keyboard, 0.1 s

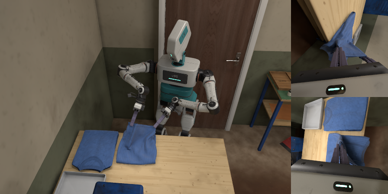R -128 1197 1166, -35 84 -42, 8 48 88, 4. L 41 1316 1251, -66 46 -59, -5 -82 -57, 3. Base. Camera 1387, -2 63 78, 100 3 0

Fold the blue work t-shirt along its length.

R> a1 f8 w7 k2 x4 L> f1 w1 k1 x3
